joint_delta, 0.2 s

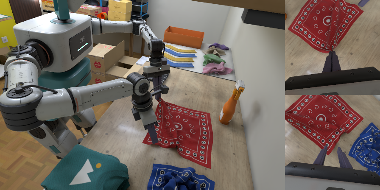R joints 99 55 -99 102 -93 71 -157, 538 -248 916, 29 12 -95, 42 -91 1, 42. L joints 91 26 -90 93 86 -72 16, 526 24 910, 20 -26 -95, -78 -62 0, 2. Torso joints 323. Base. Camera 546 -755 1466, -11 81 -58, 98 19 9

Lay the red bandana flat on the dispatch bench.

R498506502504507500486500 L500500500500500500500498
